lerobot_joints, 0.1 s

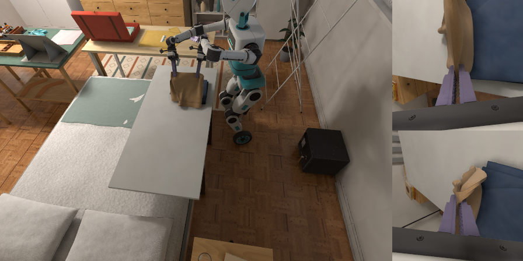R joints 79 10 -70 53 -73 68 50, 599 86 963, 1 72 -69, -26 -67 -70, 7. L joints 109 15 -105 109 -92 104 75, 430 132 965, 28 48 -83, -18 -83 -53, 7. Torso joints 335. Base. Camera 581 1464 2039, -5 -60 -80, -99 14 -4
{"right_j1.pos": 79.5, "right_j2.pos": 10.0, "right_j3.pos": -70.3, "right_j4.pos": 52.6, "right_j5.pos": -72.7, "right_j6.pos": 68.0, "right_j7.pos": 50.0, "right_grip.pos": 5, "left_j1.pos": 108.9, "left_j2.pos": 14.5, "left_j3.pos": -105.1, "left_j4.pos": 109.3, "left_j5.pos": -92.3, "left_j6.pos": 104.2, "left_j7.pos": 75.3, "left_grip.pos": 5, "t1.pos": 335.2, "forward.pos": 0.0, "left.pos": 0.0, "turn_left.pos": 0.0}

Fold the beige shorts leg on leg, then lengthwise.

{"right_j1.pos": 79.7, "right_j2.pos": 8.3, "right_j3.pos": -70.4, "right_j4.pos": 51.0, "right_j5.pos": -72.6, "right_j6.pos": 68.3, "right_j7.pos": 49.3, "right_grip.pos": 4, "left_j1.pos": 109.1, "left_j2.pos": 15.5, "left_j3.pos": -105.1, "left_j4.pos": 109.9, "left_j5.pos": -91.8, "left_j6.pos": 104.6, "left_j7.pos": 75.8, "left_grip.pos": 4, "t1.pos": 335.2, "forward.pos": 0.0, "left.pos": 0.0, "turn_left.pos": -0.5}
